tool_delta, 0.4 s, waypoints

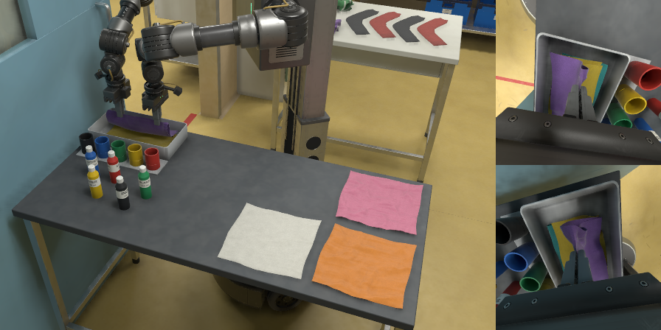R -458 1037 1671, 0 100 0, 34 0 94, 2. L -314 1037 1619, 0 100 0, -34 0 -94, 2. Base. Camera 1142, 1 61 80, 100 -1 0

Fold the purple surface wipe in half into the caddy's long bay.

R500478522501500500502 L500523522500501501501 B500500500
